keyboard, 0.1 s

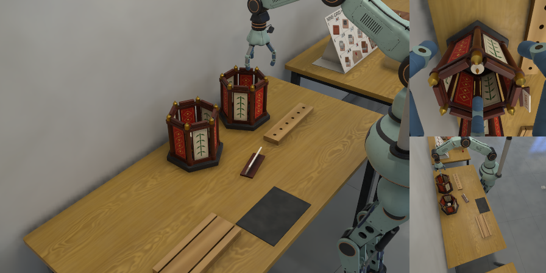R 188 831 1667, -1 100 0, 30 0 -95, 109, tips 0 -63 147, 54 31 147, -54 31 146. Base. Camera 1069, -3 59 81, 100 4 0

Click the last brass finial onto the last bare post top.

> d1 r9 s5 e3
